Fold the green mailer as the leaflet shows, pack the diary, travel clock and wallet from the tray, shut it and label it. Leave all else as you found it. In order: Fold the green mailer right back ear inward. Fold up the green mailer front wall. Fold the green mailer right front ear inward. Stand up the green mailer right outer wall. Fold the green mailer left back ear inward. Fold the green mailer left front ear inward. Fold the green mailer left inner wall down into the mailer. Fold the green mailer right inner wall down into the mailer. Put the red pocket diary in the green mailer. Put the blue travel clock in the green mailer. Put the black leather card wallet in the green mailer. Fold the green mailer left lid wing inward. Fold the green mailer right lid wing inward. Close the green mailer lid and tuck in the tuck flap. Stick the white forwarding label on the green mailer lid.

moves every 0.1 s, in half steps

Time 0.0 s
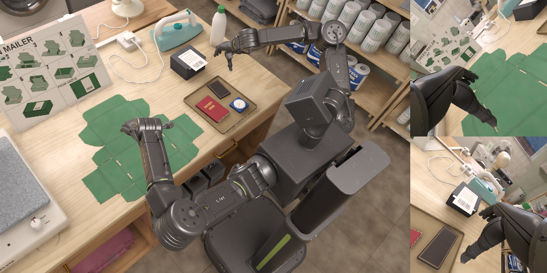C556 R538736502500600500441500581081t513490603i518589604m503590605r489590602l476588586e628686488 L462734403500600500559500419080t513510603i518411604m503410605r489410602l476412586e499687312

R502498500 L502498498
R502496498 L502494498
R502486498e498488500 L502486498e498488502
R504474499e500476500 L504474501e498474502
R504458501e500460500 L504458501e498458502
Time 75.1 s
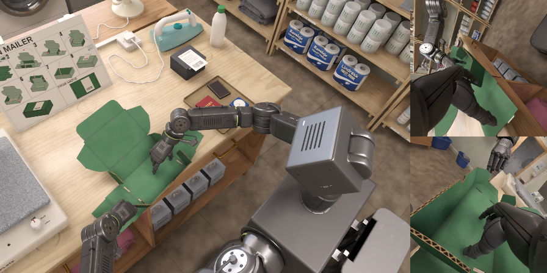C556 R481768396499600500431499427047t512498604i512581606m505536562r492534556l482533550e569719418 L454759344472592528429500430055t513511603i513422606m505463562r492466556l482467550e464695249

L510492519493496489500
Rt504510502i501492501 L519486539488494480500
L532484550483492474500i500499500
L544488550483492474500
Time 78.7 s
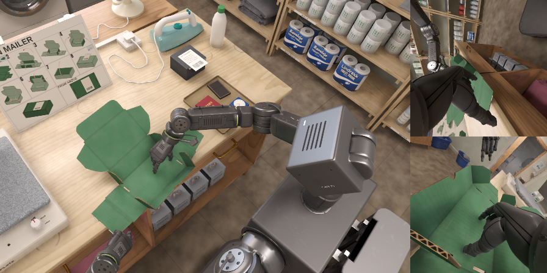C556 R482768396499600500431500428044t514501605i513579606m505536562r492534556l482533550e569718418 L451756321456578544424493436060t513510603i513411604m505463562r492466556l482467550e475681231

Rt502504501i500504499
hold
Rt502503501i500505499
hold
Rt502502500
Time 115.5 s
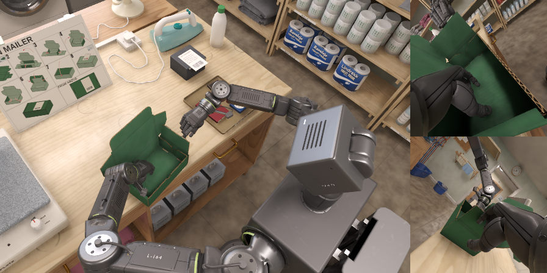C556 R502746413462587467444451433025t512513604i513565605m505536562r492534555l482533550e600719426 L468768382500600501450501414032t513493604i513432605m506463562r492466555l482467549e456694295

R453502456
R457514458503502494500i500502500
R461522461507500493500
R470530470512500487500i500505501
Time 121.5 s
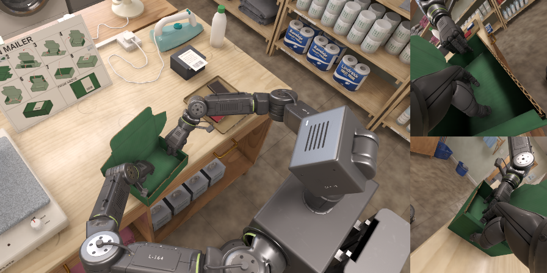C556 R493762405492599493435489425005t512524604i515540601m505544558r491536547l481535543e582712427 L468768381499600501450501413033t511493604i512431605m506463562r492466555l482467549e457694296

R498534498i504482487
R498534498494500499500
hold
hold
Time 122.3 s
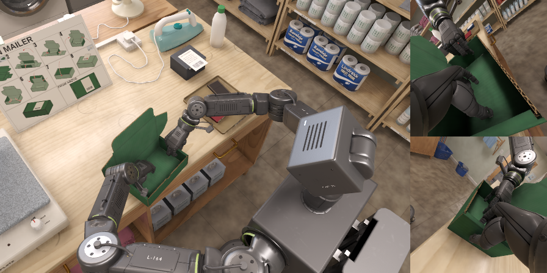C556 R493763405492599493435489425008t512521604i515540601m505544558r491536545l481536543e582712427 L469765381500600500450500414045t513500605i513421606m506463562r492466555l482467549e456693295

R499498496t500499500i500502500r500500501 L521400491502504502500t500513499i500488498
R501488496499500496500t500500499i500503500 L551412482505506507500e489438472
R502476496501500496500 L582432474507510511500
R503462494502500496500t500496500i499511503m500499500r500499503l500500501 L609454466510512515500
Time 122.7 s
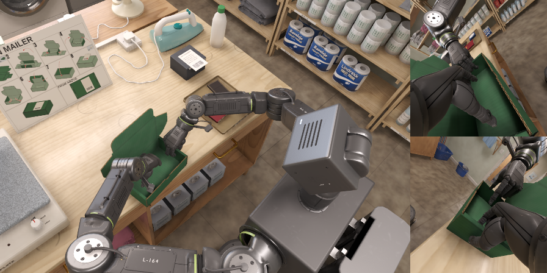C556 R492761405493599492435490425011t512520604i515543601m505543558r492536546l481536543e582712428 L476752379496600503447500415059t513510603i512414605m505463562r492466555l482467550e454684290

R502448496504500497500t500491500i498519504m500495502l501498503e492464513 L624470462512514518500
R507436505507502495500t500487501i498525504m500497502r500498506l501497504e496460516 L615498467512514518500
R520430517507502493500t500486500i498524502m500496503r500499503l501498504e507454521 L590526475508512513500
R545436540505504495500m500497502l500500503 L547550492505510507500
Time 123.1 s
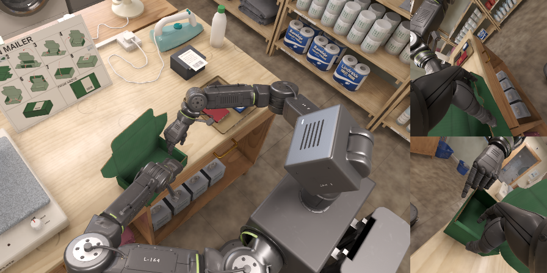C556 R494751406496600496434494425036t512506604i513571606m505539561r492534552l482533547e582706430 L492751374487599509441500419059t513511603i512414605m505463562r492466555l482467550e454680289

R571448562502508498500r500500502l500500502 L507560507504512502500
R591458578498508500500i500502500 L475548521502514500500
R602466588498508502500t500498501i500502500 L455528533500518500500
R603478592502502496500t500493501i500508500r500500502l501500501 L445512539500520502500
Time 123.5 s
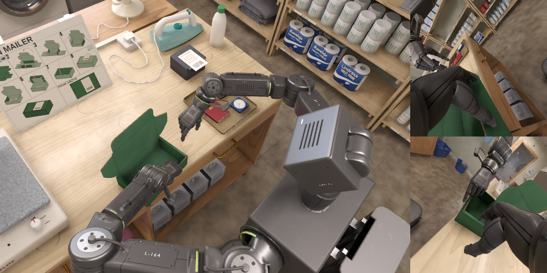C556 R507744418496600496431494428043t512501605i512576606m505537562r492534553l482533549e595701434 L489759377487599511435500424059t513511603i512414605m505463562r492466556l482467550e455683293

R597486591509498493500t501488500i501512499 L438504542500520502500
R570494568509496491500t501489498i501511498 L436502542502520500500e507524527
Rr500500501 L441498535502520500500t500493501i500503500
L468482510502514498500t500491501i500505500
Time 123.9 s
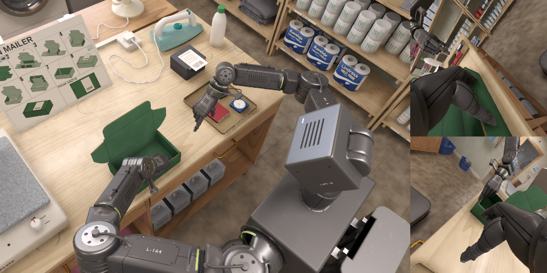C556 R518743429499600500432499427059t513490603i513587605m505537562r492534555l482533550e605698435 L479759384488599512427500432054t513507604i513417606m505463562r492466556l482467550e455685297

Rt500499500 L493464477501506496500t500492501i500504500
L499444443498498488500t499494500i500500499
L490432422495490479500t499494500
L473424410494486471500i500497498
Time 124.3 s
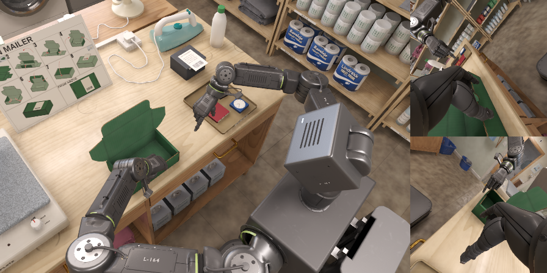C556 R518743429500600500432500427060t513489603i513586605m505537562r492534555l482533550e605698435 L478750376495599511428504431043t512499604i513423607m505463562r492466556l482467550e454683290

L467424411492486469500t500492501i500499500e499484401
L473444432493490475500t502477499i501518501m500500498r500500498l500500499
Lt500501500i500497498m499500500r499500500l500500501
Li500493498
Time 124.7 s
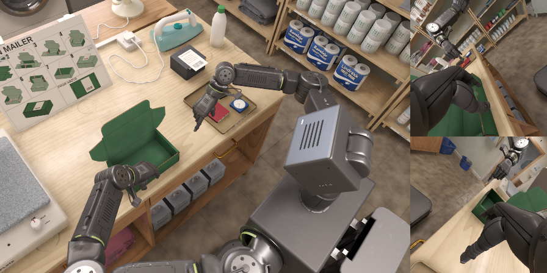C556 R518743429500600500432500427060t513489603i513586605m505537562r492534555l482533550e605698435 L474742366507599508432511427029t513488605i513429607m505463562r492466555l482467550e454681276

L501496496i499489498m500500501r500500501l500500501
Li500499499
hold
R502498498
Lt501487500i501510501m500500499r500500499l501500499
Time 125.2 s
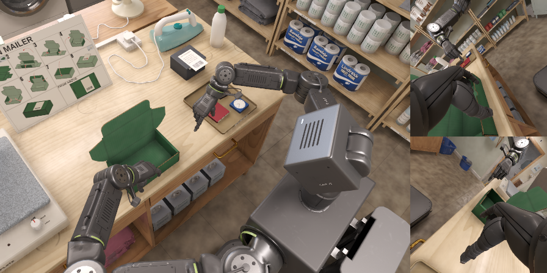C556 R518743429500600500432500427060t513489603i513586605m505537562r492534555l482533550e605698435 L474742366507599508432511427041t512497605i513424606m505463562r492466555l482467550e454681276

R504498499 L503500494t502473497i502524499m500500497r500500497l501500498
Lt500502500i500499500m500500501r500501500l501500500
R504498497 Li499491499m500500501r500500501l500500501
Ll500500501
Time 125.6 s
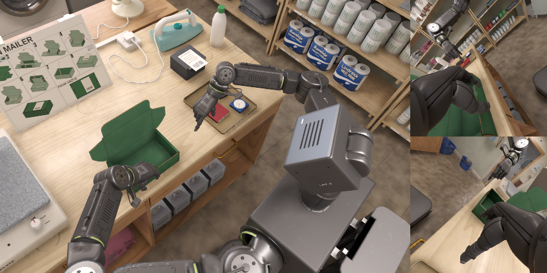C556 R518743429500600500432500427060t513489603i513586605m505537562r492534555l482533550e605698435 L474742366507599508433511427030t513490605i513430606m505463562r492466555l483467550e454681276

hold
hold
B500499500
B504491501
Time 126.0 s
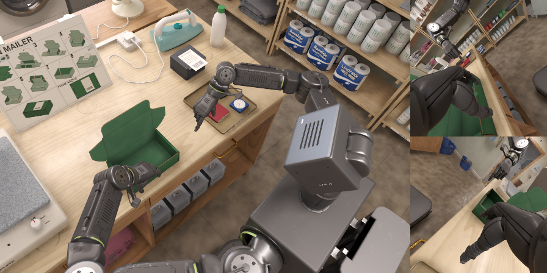C556 R519743429500600500432500427060t513489603i513586605m505537562r492534555l482533550e606698435 L474742366507599508433511427040t512497605i513425605m505463562r492466555l482467550e454681276

B510478503
B516463505
B519454506
B520453506
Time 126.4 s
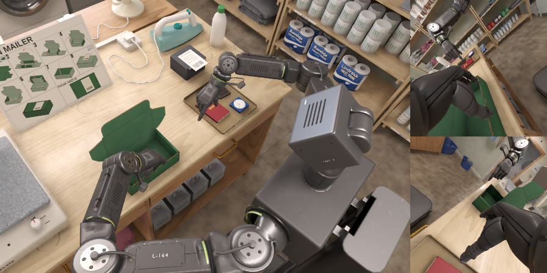C556 R522743444500600500433500426060t513489603i513586605m505537562r492534555l482533550e609698449 L479742380507599508434510426040t512497605i513425605m505463562r492466555l482467550e459681288

B517460505
B511473503
hold
hold
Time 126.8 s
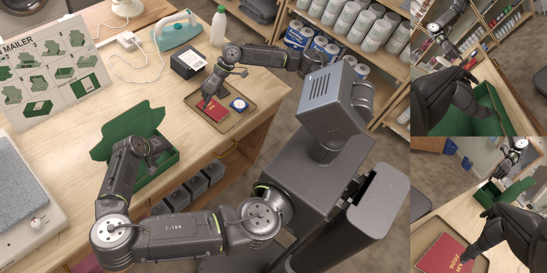C556 R525743454500600500434500425060t513489603i513586605m505537562r492534555l482533550e612698461 L482742389507599507434510426040t512497605i513425605m505463562r492466555l482467550e464681298

L497498490
hold
hold
hold
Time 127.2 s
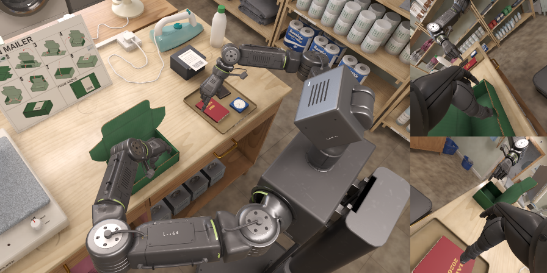C556 R525743452500600500434500425060t513489603i513586605m505537562r492534555l482533550e611698461 L482742388507599508434511426040t512497605i513425605m505463562r492466555l482467550e464681298

hold
hold
hold
hold
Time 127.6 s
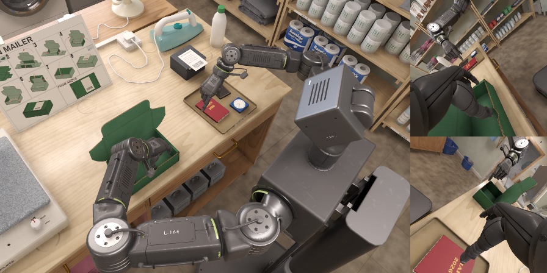C556 R525743452500600500434500425060t513489603i513586605m505537562r492534555l482533550e612698461 L482742388507599508434511426040t512497605i513425605m505463562r492466555l482467550e464681298

hold
hold
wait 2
Rm500499502
Ri501503499m500501513r500498506l500500502
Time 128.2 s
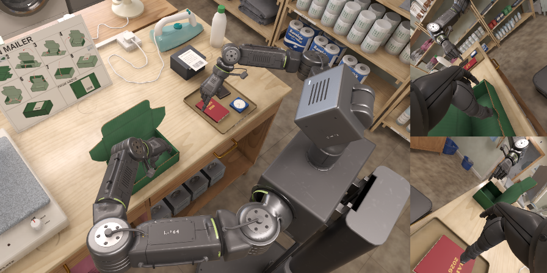C556 R525743452500600500434500425060t513489603i513586605m505537562r492534555l482533550e612698461 L482742388507599508434511426040t512497605i513425605m505463562r492466555l482467550e464681298

Ri503503499m499514531r499504527l501498514
Ri504503499m498541539r496529545l498512535
Rm499549529r497549539l494540538
Ri502503499m500535512r499548520l493555520
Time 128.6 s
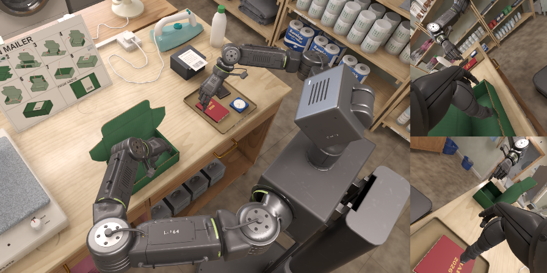C556 R525743452500600500434500425076t513489603i517586605m503570604r489557600l481544585e612698461 L482742388507599508434511426040t512497605i513425605m505463562r492466555l482467550e464681298

Ri501503499m500518501r501527504l494542502
Rm500508499r501513498l499520494
Rr500508498l501507497 L500498498
R510510519500502500500l501503498 L476498485504496501500
